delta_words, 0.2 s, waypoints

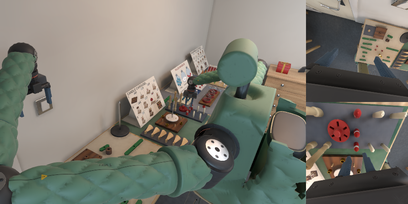R 359 936 1585, -5 98 -17, 96 0 -27, 34. L -434 476 731, 0 100 0, 52 0 86, 110. Base. Camera 1051, 3 50 86, 100 -6 0

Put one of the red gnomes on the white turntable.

R down 4 tipaway 0 L right 0 B500500500
